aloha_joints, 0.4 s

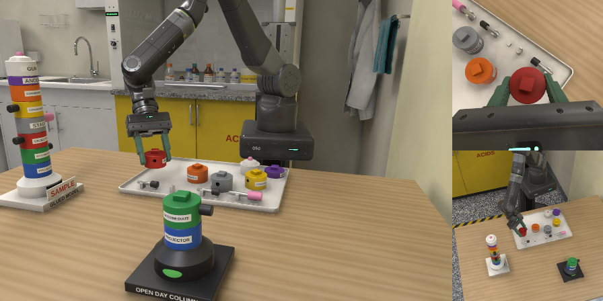R joints 47 49 81 47 52 -110, 485 -333 68, 50 31 -81, 53 -85 1, 55. Torso joints 480. Base. Camera 1275 -80 331, -95 -8 -28, -9 100 1
[0.818, 0.863, 1.414, 0.818, 0.906, -1.914, 0.50, 0.480, 0.000, 0.000, 0.000]

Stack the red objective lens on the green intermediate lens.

[0.700, 0.771, 1.454, 0.836, 0.720, -1.576, 0.41, 0.480, 0.000, 0.000, 0.000]
